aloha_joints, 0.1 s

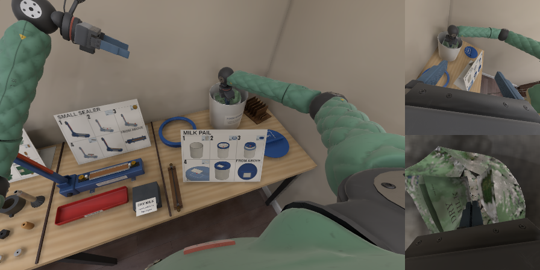R joints 57 47 -68 75 -119 85 113, 879 -469 167, 1 -16 -99, -100 -6 0, 2. L joints 56 29 -34 106 -79 82 -17, 747 16 631, -10 -85 -52, -97 -3 22, 110. Torso joints 924. Base. Head -20 50. Camera 140 -29 877, 60 -22 -77, -34 -94 0
[0.984, 0.502, -0.592, 1.849, -1.371, 1.435, -0.297, 1.00, 0.994, 0.821, -1.190, 1.317, -2.084, 1.478, 1.980, 0.02, 0.924, 0.000, 0.000, 0.000, -0.349, 0.873]

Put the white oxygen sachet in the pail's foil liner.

[0.984, 0.502, -0.592, 1.849, -1.371, 1.435, -0.297, 1.00, 0.979, 0.811, -1.190, 1.294, -2.086, 1.452, 1.971, 0.13, 0.924, 0.000, 0.000, 0.000, -0.349, 0.873]
